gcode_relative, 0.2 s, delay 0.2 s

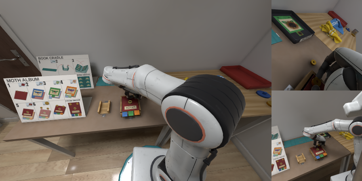R 485 197 57, 2 0 -100, 37 -93 0, 7, tips 24 47 154, 25 88 156, 9 62 98, -14 58 87, -30 57 78. Base. Camera 22 162 594, 71 4 -70, 6 -100 0

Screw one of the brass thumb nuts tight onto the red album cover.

G91 G1 X0.1 Y1.2 Z-0.9 A0.2 B0.0 C-23.8 S0.0
M100 (middle) 0.0 0.5 -2.7
M100 (ring) 0.7 0.4 -2.6
M100 (little) -0.3 0.8 -2.0
